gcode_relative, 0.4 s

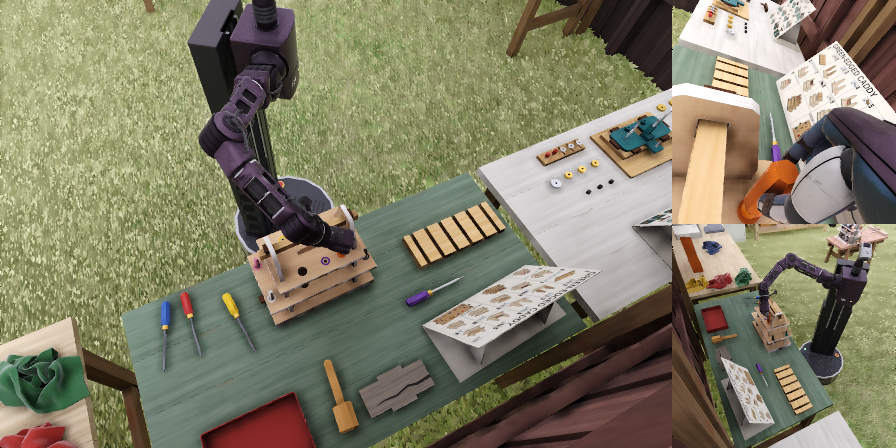R 373 -533 295, 1 22 -97, 99 12 3, 12, tips 13 22 105, 12 56 106, 5 37 53, -9 36 47, -19 35 43. Base. Camera 442 -1047 1300, -8 49 -87, 98 19 1

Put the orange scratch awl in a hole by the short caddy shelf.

G91 G1 X0.3 Y-0.3 Z-0.2 A0.0 B0.0 C0.0 S27.1
M100 (thumb) -0.2 -12.1 0.4
M100 (index) 0.2 12.2 0.4
M100 (middle) 0.0 -0.5 4.1
M100 (ring) 0.1 -1.7 2.8
M100 (little) 0.2 -1.0 3.0
